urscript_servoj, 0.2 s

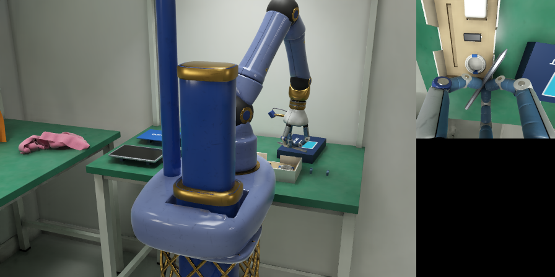R joints 31 30 15 117 -9 39 18, 425 -116 890, -7 6 -100, 88 -47 -9, 5, tips 0 -15 132, 6 5 133, -7 5 132. Torso joints 554. Base. Camera -1147 -365 1463, 89 33 -32, 34 -94 -1
servoj([0.5490, 0.5244, 0.2630, 2.0479, -0.1599, 0.6790, 0.3087])
rq_move(247)
set_thumb([0.000, -0.015, 0.132])
set_index([0.006, 0.005, 0.133])
set_middle([-0.007, 0.005, 0.132])
set_torso([0.554])
set_base([0.000, 0.000, 0.0000])

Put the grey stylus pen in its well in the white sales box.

servoj([0.5354, 0.4830, 0.2916, 2.1648, -0.1977, 0.6117, 0.2435])
rq_move(255)
set_thumb([0.000, -0.011, 0.130])
set_index([0.002, 0.001, 0.129])
set_middle([-0.002, 0.002, 0.130])
